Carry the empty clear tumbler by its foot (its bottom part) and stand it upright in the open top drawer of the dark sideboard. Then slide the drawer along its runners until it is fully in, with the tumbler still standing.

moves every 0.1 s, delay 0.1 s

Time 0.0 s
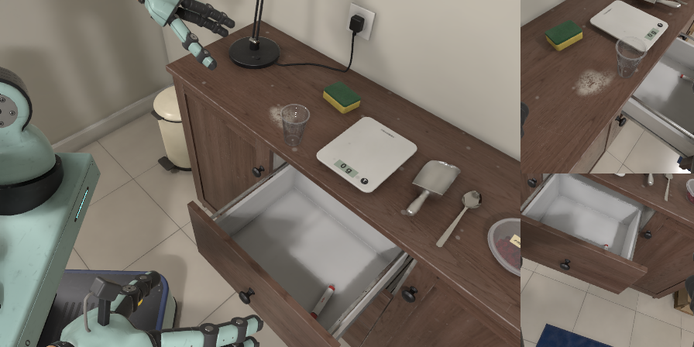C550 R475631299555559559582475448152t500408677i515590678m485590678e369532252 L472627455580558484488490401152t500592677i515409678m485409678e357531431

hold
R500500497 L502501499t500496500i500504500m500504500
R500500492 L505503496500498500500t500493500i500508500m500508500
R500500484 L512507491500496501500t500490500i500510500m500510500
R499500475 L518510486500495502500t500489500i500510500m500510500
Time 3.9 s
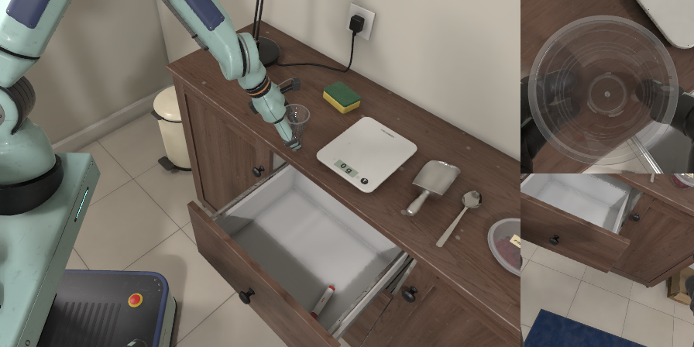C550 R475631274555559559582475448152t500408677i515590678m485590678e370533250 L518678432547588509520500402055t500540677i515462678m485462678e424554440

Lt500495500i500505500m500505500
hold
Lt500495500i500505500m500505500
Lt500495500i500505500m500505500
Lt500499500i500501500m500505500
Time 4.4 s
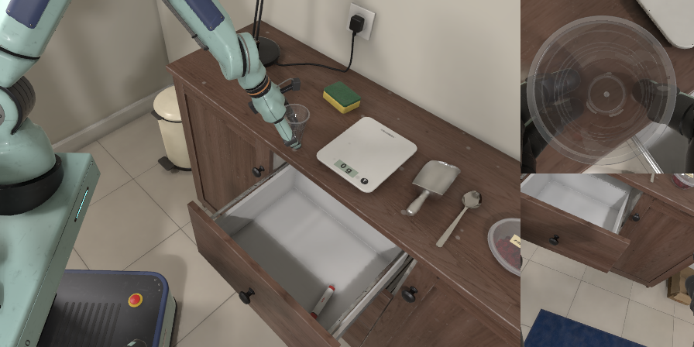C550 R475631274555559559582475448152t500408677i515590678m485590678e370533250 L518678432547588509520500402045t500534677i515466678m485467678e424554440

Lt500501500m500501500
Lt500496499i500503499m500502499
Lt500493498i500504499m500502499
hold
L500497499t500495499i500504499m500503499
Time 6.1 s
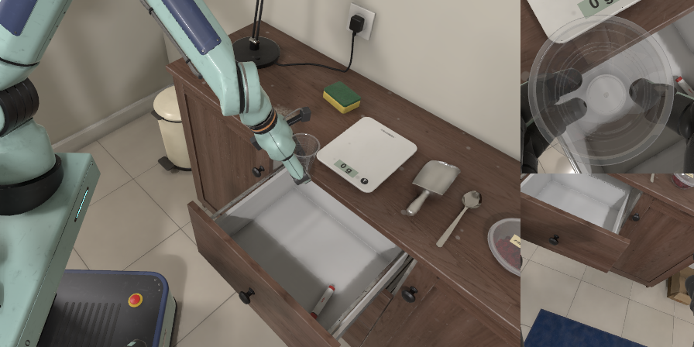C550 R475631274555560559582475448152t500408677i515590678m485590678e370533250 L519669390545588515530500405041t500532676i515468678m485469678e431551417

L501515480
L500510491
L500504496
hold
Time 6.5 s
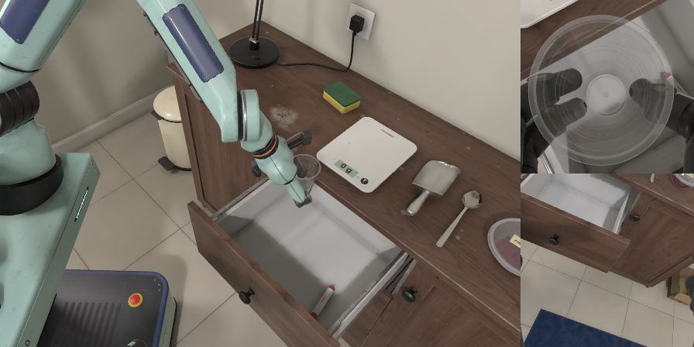C550 R475631274555559559582475448152t500408677i515590678m485590678e370533250 L520673384545588515531500405041t500532676i515468678m485469678e435553413

hold
hold
L500507501
L500516500
L500530500
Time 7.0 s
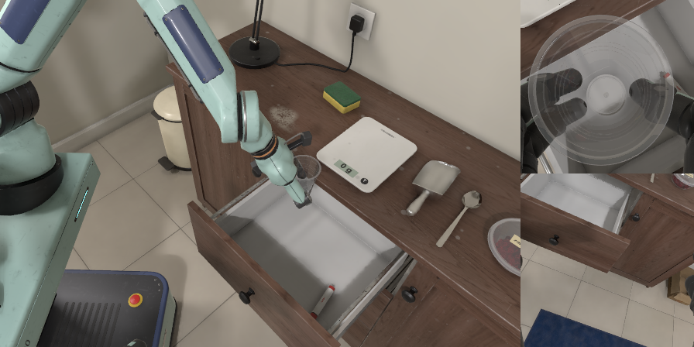C550 R475631274555559559582475448152t500408677i515590678m485590678e370533250 L520675384545588514531500405041t500532676i515468678m485469678e436554412

L500541500
L500549500
L500552500e525529489
L500552500e526532491
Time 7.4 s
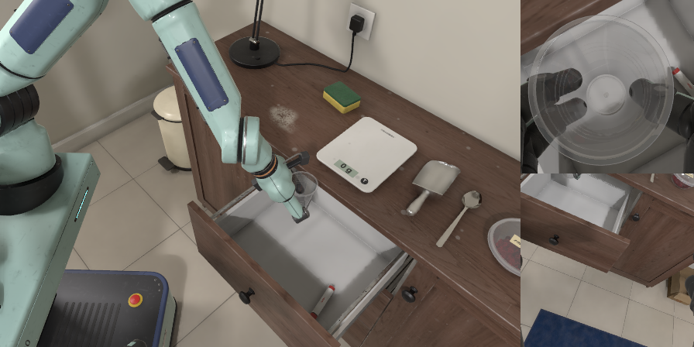C550 R475631274555559559582475448152t500408677i515590678m485590678e369533250 L520693384545588515531500405041t500532676i515468678m485469678e445564407

R500500500 L499553501e525535492
L500553500e524538494
L500553500e523540496
L500548500e520539498
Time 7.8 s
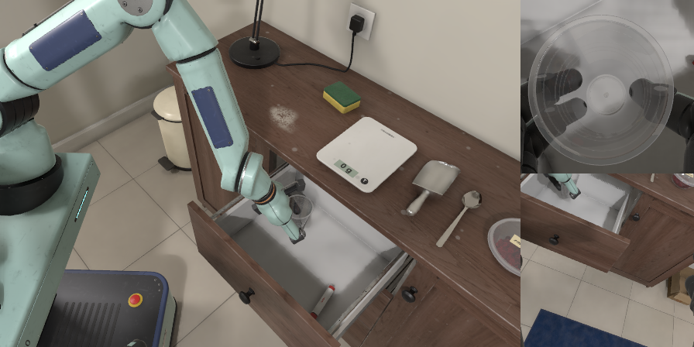C550 R475631274555559559582475448152t500408677i515590678m485590678e369533250 L520715384544588515531500405041t500532676i515468678m485469678e456580404

L499544500e517537500
L500532500
L500520500
L501511500
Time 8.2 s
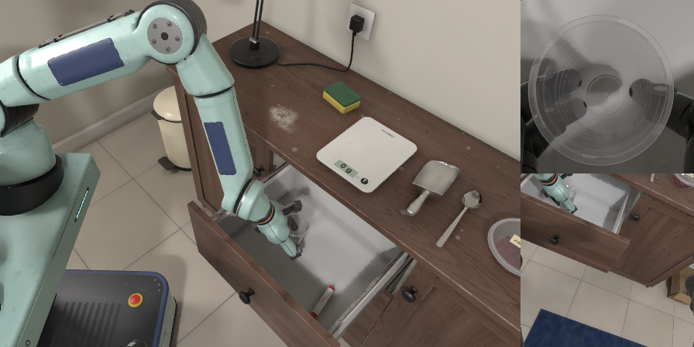C550 R475631274555560559582475448152t500408677i515590678m485590678e370533250 L520732384545588515531500405041t500532676i515468678m485469678e461592404

L500509500
hold
hold
Lt500497499i500503499m500502500
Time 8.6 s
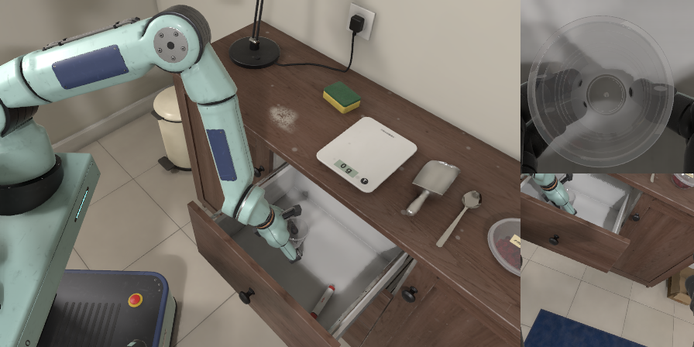C550 R475631274555559559582475448152t500408677i515590678m485590678e370533250 L520734384545588515531500405042t500533677i515467678m485469677e462594404

Lt500499500i500501500m500501500
Lt500501500i500499500m500499500
hold
Lt500501500i500499500m500498500
L499501500500499500500t500501500i500499500
Lt500503500i500497500m500496500
L500501500500500500500t500508500i500494500m500491501
Lt500507500m500489501
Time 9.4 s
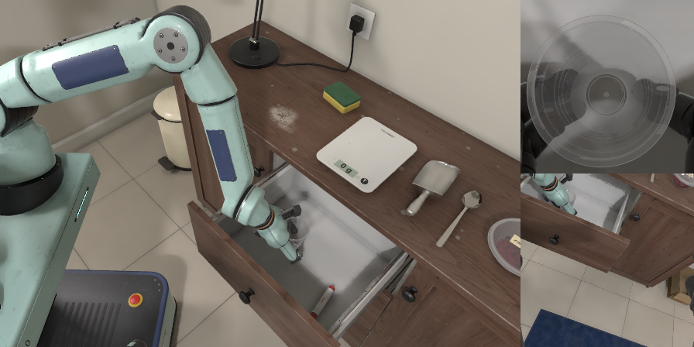C550 R475631274555559559582475448152t500408677i515590678m485590678e370533250 L520734384545588515531500405046t500535677i515465678m485467677e462594404

Lt500504500m500489501
Lm500490501
Lm500492501
L499500501t500502500i500498500m500491501
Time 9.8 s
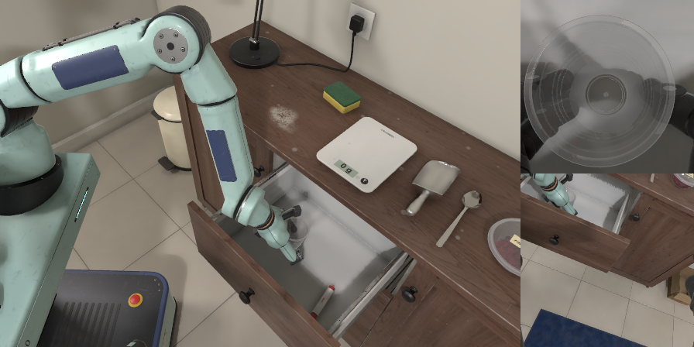C550 R475631274555559559582475448152t500408677i515590678m485590678e370533250 L520734384545588515531500405058t500541677i515461678m485459677e462594403

L497496500t500506500i500494500m500488501
L494490499t500509500i500491500m500485501
L489481496t500510500i500489500m500491500
L486475495m500499500
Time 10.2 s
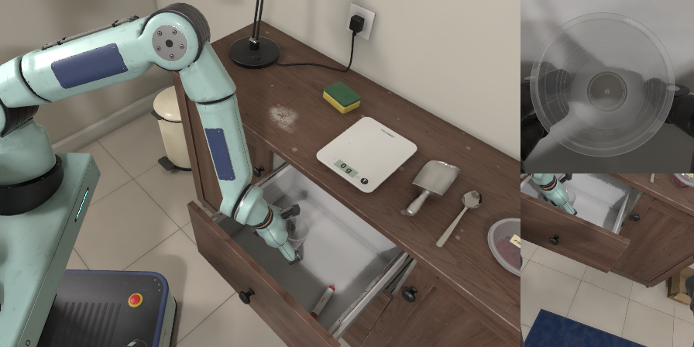C550 R475631274555559559582475448152t500408677i515590678m485590678e370533250 L518732384545588515531500405074t500547677i515455678m485446678e460590404

L484473494t500504500m500503500
L485472495t500502500m500504500
L487470496
L490467497e484471502
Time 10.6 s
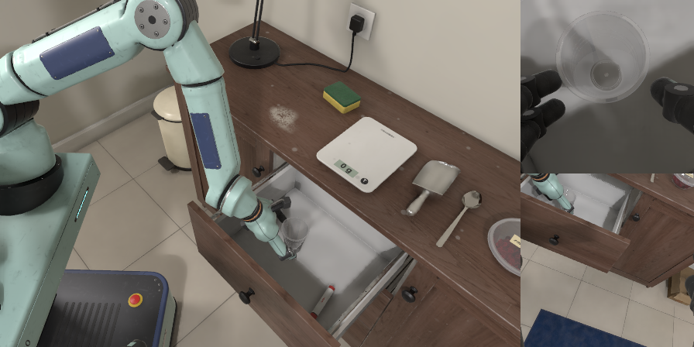C550 R475631274555559559582475448152t500408677i515590678m485590678e370533250 L512720381545588515531500405082t500552677i515449678m485448678e455578403

L493460498e480467504
L497454499
L499449499
L500449500
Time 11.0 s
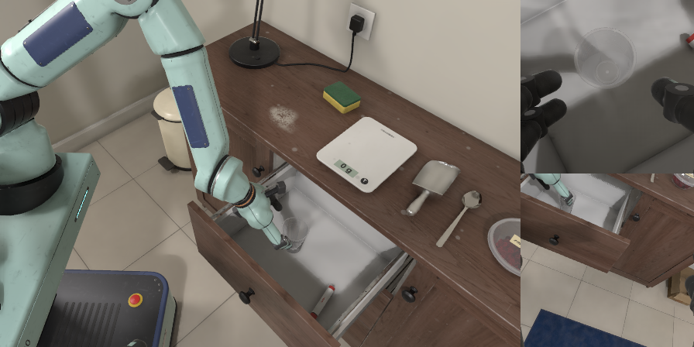C550 R475631274555559559582475448152t500408677i515590678m485590678e370533250 L509702380545588515531500405082t500553677i515449678m485448678e445563405

L500452500
L500457500
L500468500
L501480500
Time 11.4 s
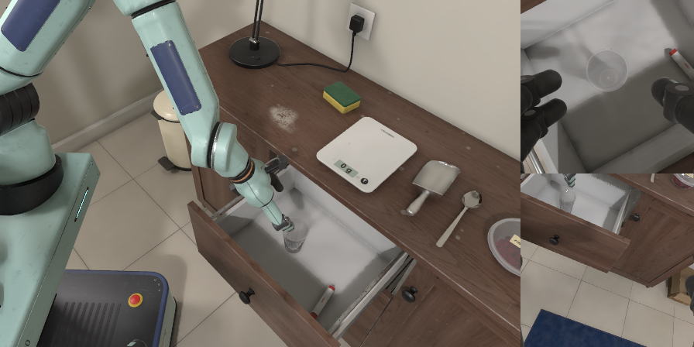C550 R475631274555559559582475448152t500408677i515590678m485590678e370533250 L509682380545588515531500405082t500553677i515449678m485448678e434552408

L501491500
hold
hold
hold
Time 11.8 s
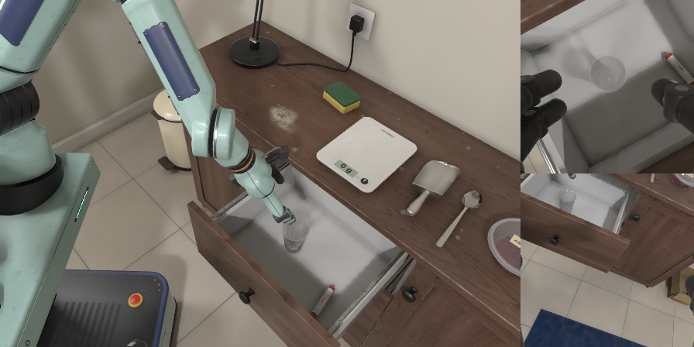C550 R475631274555559559582475448152t500408677i515590678m485590678e370533250 L509679380545588515531500405082t500553677i515449678m485448678e433551409

L497500494
L493499486500501499500
L487497472500502498500e498498488
L482496462501503498500
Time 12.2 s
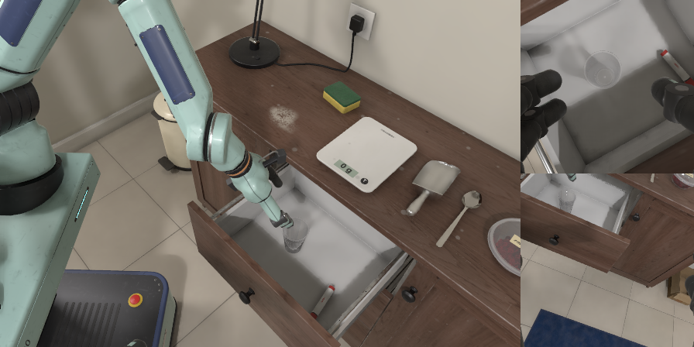C550 R475631274555559559582475448152t500408677i515590678m485590678e370533250 L506679374546588514530500405082t500553677i515449678m485448678e433551406

L480496455501504498500
L478496453501504498500
L478496452500504498500
L478496452500504498500
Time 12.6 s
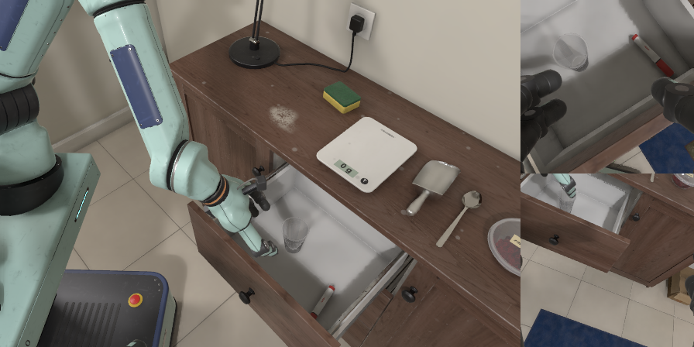C550 R475631274555559559582475448152t500408677i515590678m485590678e370533250 L497677355550586512524500403082t500553677i515449678m485448678e431549394

L478496452501504498500
L477496452501504498500
L478497451500504498500
L479501453500504498500e496505468
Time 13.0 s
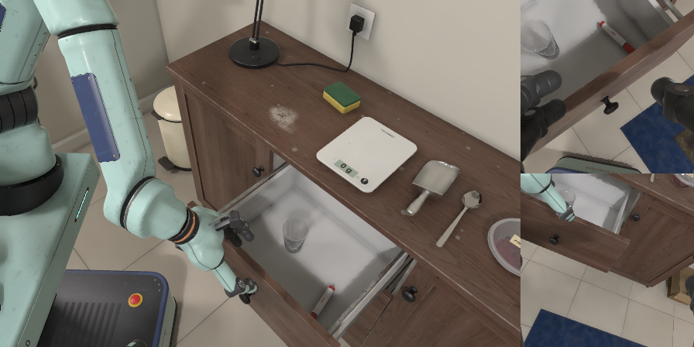C550 R475631274555559559582475448152t500408677i515590678m485590678e370533250 L488675335553584510519500402082t500553677i515449678m485448678e428549381

L482513460501503498500e501511467
L485526470501503498500e506517466
L492536482
L497541493
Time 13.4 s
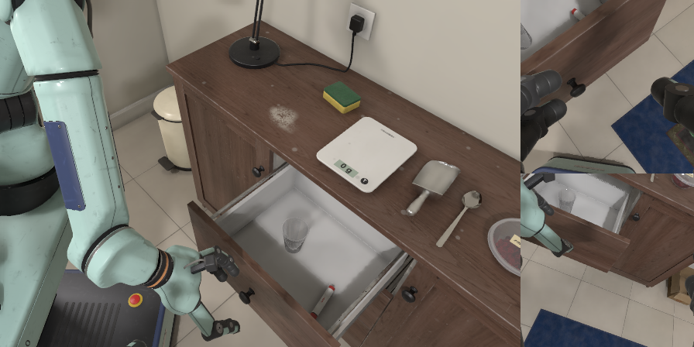C550 R475631274555559559582475448152t500408677i515590678m485590678e370533250 L482685321555583509515501401082t500553677i515449678m485448678e430556367

L500543500
L503542504
L511532511
L518519518
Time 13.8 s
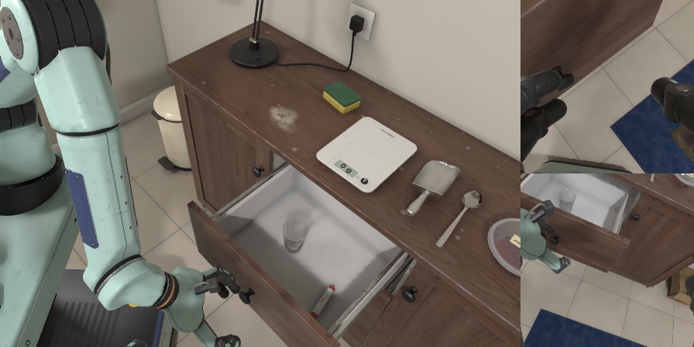C550 R475631274555559559582475448152t500408677i515590678m485590678e370533250 L484701323555583509515501401082t500553677i515449678m485448678e436567359

L520508519
L518502518
L520500520e511501521
L527499525
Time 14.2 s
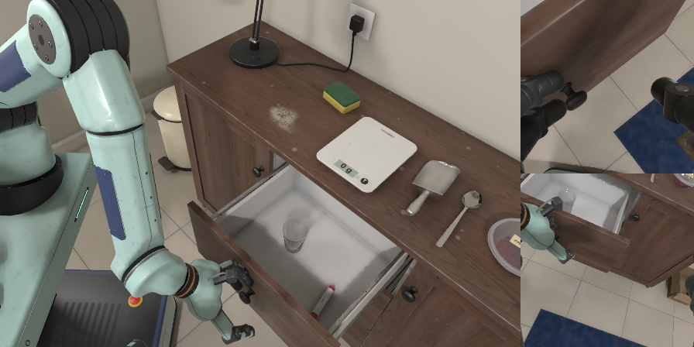C550 R474631274555559559582475448152t500408677i515590678m485590678e370533250 L490704330555583509515500401079t500553677i515454677m485448678e441568365

L536499532i500493501
R501500501 L540499535i500492501
R500500500 L540499536i500491501
L540499537i500490501
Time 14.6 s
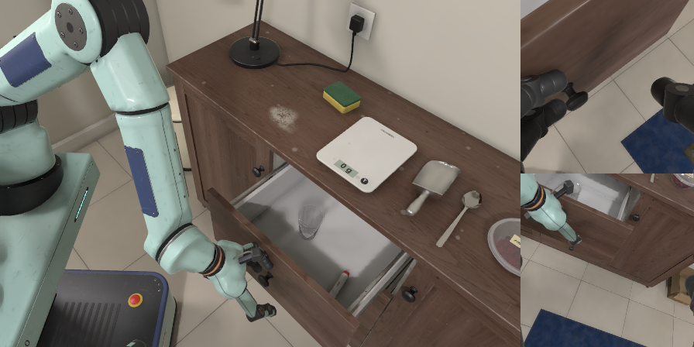C550 R474631274555559559582475448152t500408677i515590678m485590678e370533250 L504704342555583509516500401079t500553677i515453677m485448678e445569376

L540499537i500490501
L540499537i500488501
L540499537i500488501
L540499538i500488501e510507530
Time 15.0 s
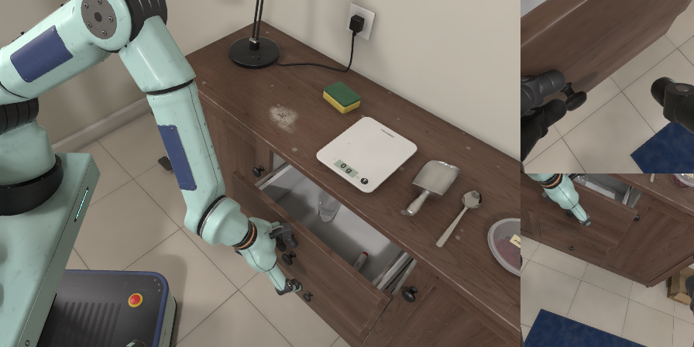C550 R474631274555559559582475448152t500408677i515590678m485590678e369533250 L518704356555583509516500401080t500553677i515452678m485448678e449571386

R501500501 L540499538i500487501
L539499538
L536499535i500487501
L532499532i500487500
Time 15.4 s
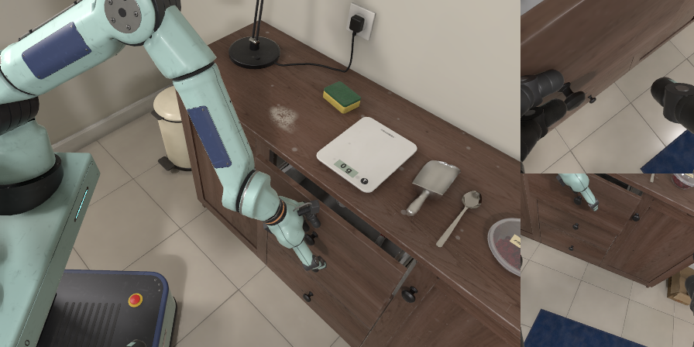C550 R475631274555559559582475448152t500408677i515590678m485590678e370533250 L533704369555583509516500401081t500553677i515450678m485448678e453574394

L524499525
L518500518i500487500
L513499514
L511499512i500487500
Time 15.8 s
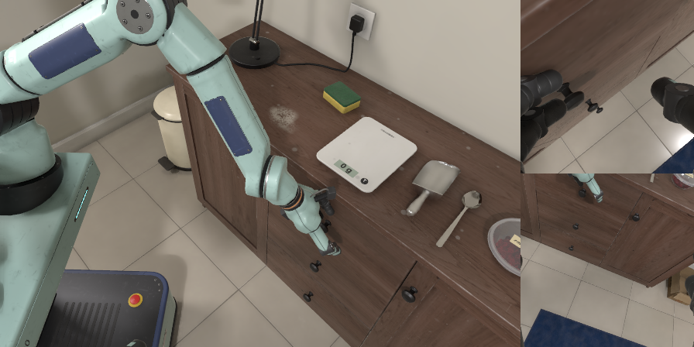C550 R474631274555559559582475448152t500408677i515590678m485590678e370533250 L540704376555583508515500401081t500553677i515449678m485448678e454576398

L508499509
hold
Li500485500
Li500484500
hold
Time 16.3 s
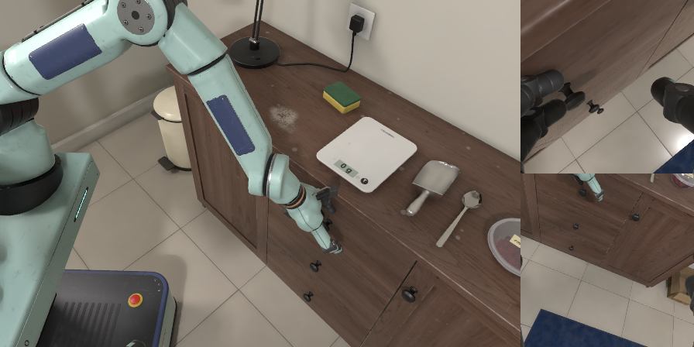C550 R474631274555559559582475448152t500408677i515590678m485590678e370533250 L540704376555583509517500401080t500553677i515451678m485448678e454576398

L505499506i500483500
L502497503
L495493497i500482499
L486488488
L477485479500501500500
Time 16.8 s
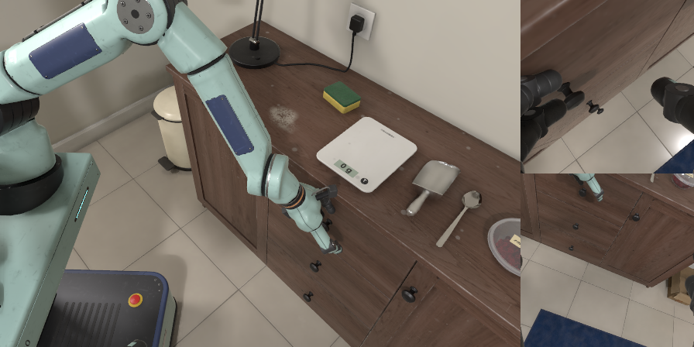C550 R475631274555559559582475448152t500408677i515590678m485590678e370533250 L539702375555583509516500401086t500553677i515441678m485448678e452574397

L472484472i500505500
L472484471i500512501
L474485473i500513501
L478488479i500509500
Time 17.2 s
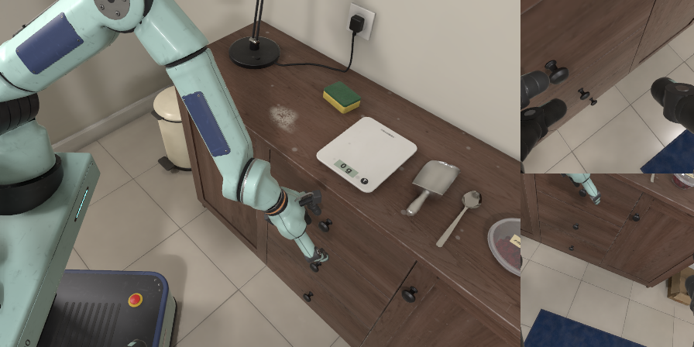C550 R475631274555559559582475448152t500408677i515590678m485590678e370533250 L528695364556583508515500401085t500553677i515442678m485448678e447566392

L485492486
L492496494
hold
hold
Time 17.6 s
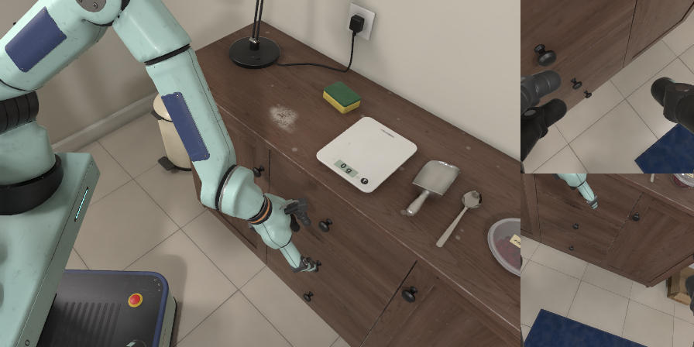C550 R475631274555559559582475448152t500408677i515590678m485590678e370533250 L522692359555583508515500401082t500553677i515448678m485448678e444563389

L500500500
hold
hold
hold
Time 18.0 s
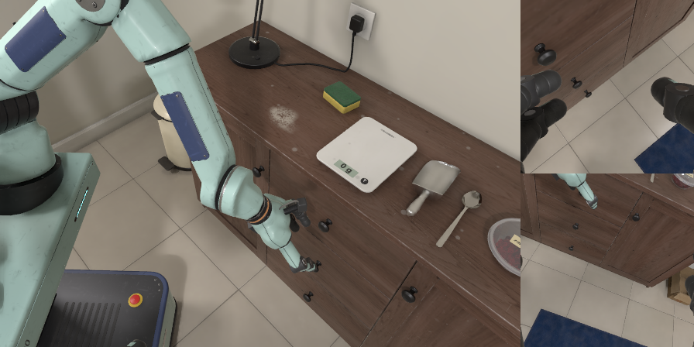C550 R475631274555559559582475448152t500408677i515590678m485590678e370533250 L522692359555583508515500401082t500553677i515448678m485448678e444563389

hold
hold
hold
